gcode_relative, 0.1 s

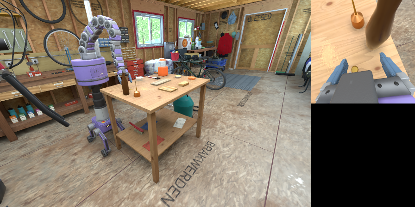R 523 95 953, 53 -11 -84, -19 -98 1, 94. Base. Camera 1571 -631 1289, -62 66 -42, 75 66 -5

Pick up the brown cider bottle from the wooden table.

G91 G1 X1.6 Y-8.7 Z1.2 A-0.6 B-3.8 C-1.1 S93.6
